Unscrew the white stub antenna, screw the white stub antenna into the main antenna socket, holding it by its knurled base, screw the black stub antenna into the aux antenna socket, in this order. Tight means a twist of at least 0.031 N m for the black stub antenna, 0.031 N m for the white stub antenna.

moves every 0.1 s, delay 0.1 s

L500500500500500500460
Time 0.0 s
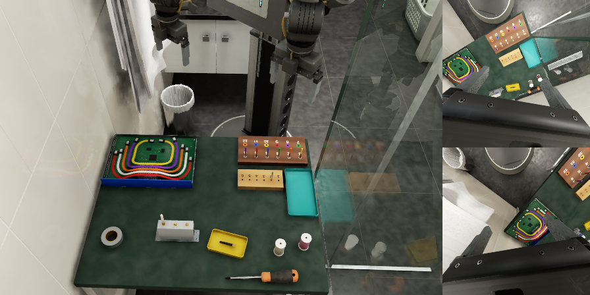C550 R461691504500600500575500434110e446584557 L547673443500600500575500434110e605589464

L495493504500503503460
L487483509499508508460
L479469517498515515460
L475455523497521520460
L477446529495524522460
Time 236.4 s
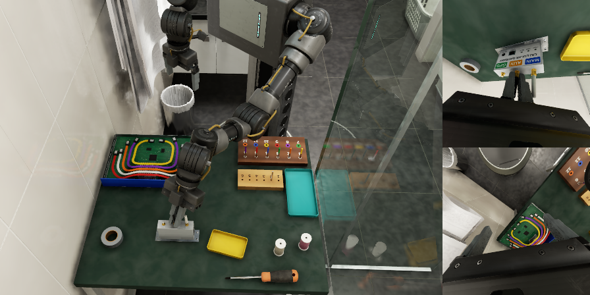C550 R467711498500600500575500434110e453612557 L466747384471585457583500445008e523727466

hold
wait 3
L501500500500499500510
L501500500500496500507
L502500499500487500500
L502500499500478499500
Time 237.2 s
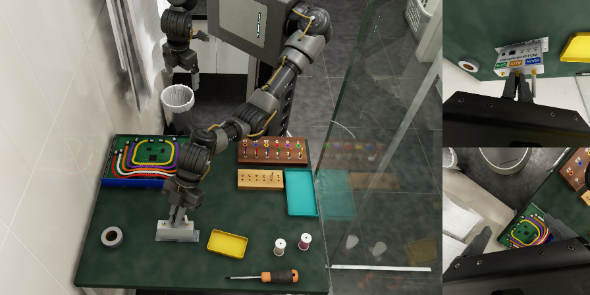C550 R467711498500600500575500434110e453612557 L466747384474585455587501451008e523726466

L502499499500471499500
L503499498500466500500
L502498499500464501500
L502498501500465500500
L500499502500468499500
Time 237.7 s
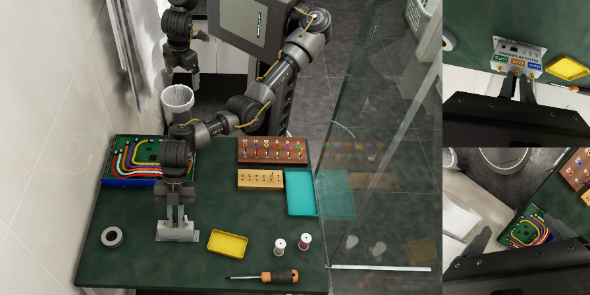C550 R468711498500600500575500434110e453612557 L467747383504586448600500508015e514711465

L499500502500474500500e475448508
L499501502500484500500
hold
hold
hold
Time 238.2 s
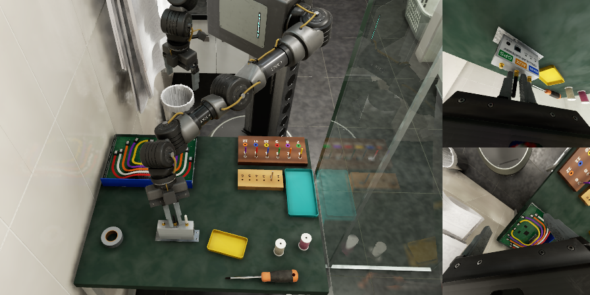C550 R467711498500600500575500434110e453612557 L467747384517585451594500533015e508696467

hold
hold
L500500501500501500485e502507499
L500500500500503500500e506515498
L500499500500512500500
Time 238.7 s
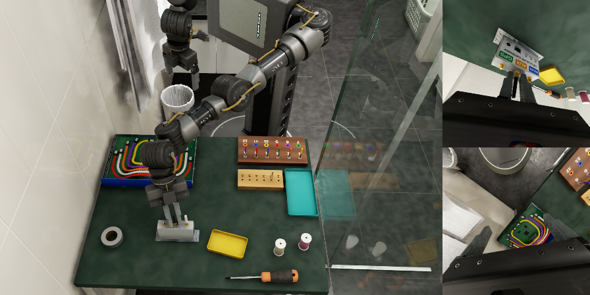C550 R467711498500600500575500434110e453612557 L467747384516585450595500531014e509699467

L500499500500523500500
L500499500500531501500e531553491
L500499499500535501500
L500500499499536500500
L500500500498535499500
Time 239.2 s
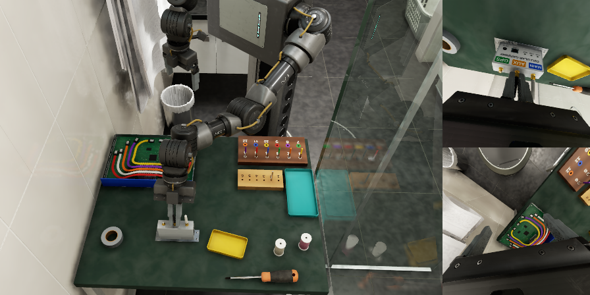C550 R467711498500600500575500434110e453612557 L466747384488586450598502479008e521721464

L500500500498531499500
L499500501499526499500
L500501501499516499500
hold
hold
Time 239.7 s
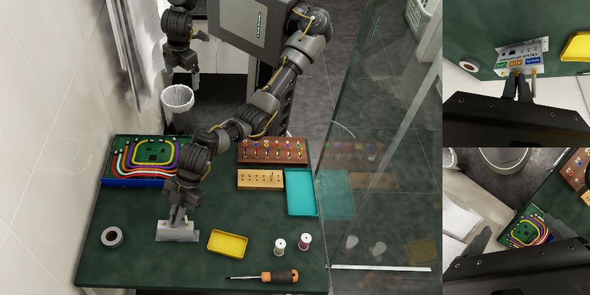C550 R467711498500600500575500434110e453612557 L466747384471585456583500445008e524728466

hold
hold
L500500500501499500510
L500500500501496500507
L501500500500488499500
L502500500500479499500
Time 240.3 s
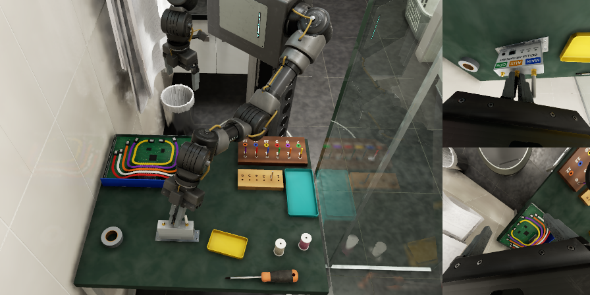C550 R467711498500600500575500434110e453612557 L466748384474585454587500451017e524727465

L501498499500471500500
L501498499500466500500
L502498500500464500500
L502498500500464500500
L501499500500467500500
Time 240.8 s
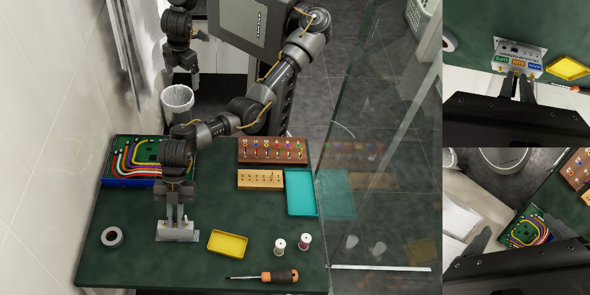C550 R467711498500600500575500434110e453612557 L467747383504585448600500508015e516712465

L499501502500474499500e473448509
L499501503500485500500
hold
hold
hold
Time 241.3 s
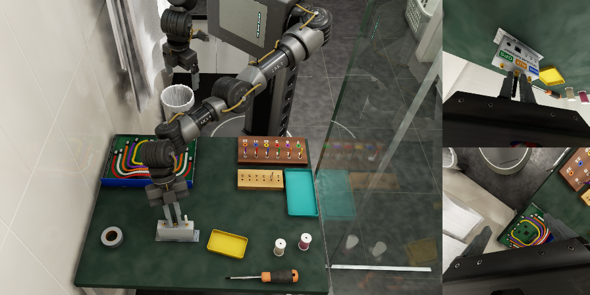C550 R467711498500600500575500434110e453612557 L467747384517585450595500533015e508698467

hold
hold
hold
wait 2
L499500500500501500485
L499499500500503499500
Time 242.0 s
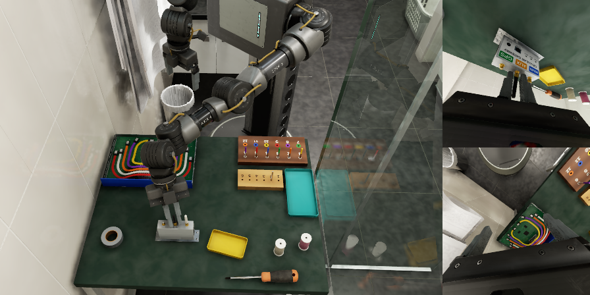C550 R467711498500600500575500434110e453612557 L467748384516585451595500532015e509699467

L500499500500512500500
L500499500500522500500
L500499499500530500500
L500499499500534500500
L499499499499536500500
